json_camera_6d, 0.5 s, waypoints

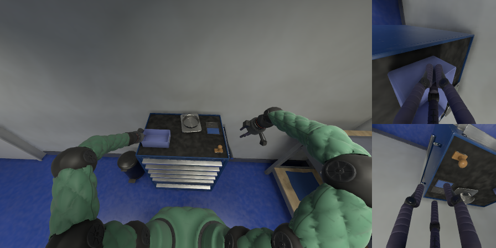R 359 57 770, -12 39 91, -66 66 -37, 43. L -328 89 952, 3 1 100, -47 -88 2, 7. Camera 828, 0 -67 -74
{"right": {"position": [0.359, 0.057, 0.770], "rotation": [0.745, 0.643, -0.178, -0.657, 0.660, -0.365], "gripper": 0.043}, "left": {"position": [-0.328, 0.089, 0.952], "rotation": [-0.883, 0.470, 0.017, -0.469, -0.883, 0.021], "gripper": 0.007}}

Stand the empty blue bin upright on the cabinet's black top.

{"right": {"position": [0.360, 0.058, 0.770], "rotation": [0.745, 0.643, -0.177, -0.657, 0.660, -0.366], "gripper": 0.043}, "left": {"position": [-0.329, 0.096, 0.958], "rotation": [-0.882, 0.472, 0.018, -0.471, -0.882, 0.020], "gripper": 0.000}}
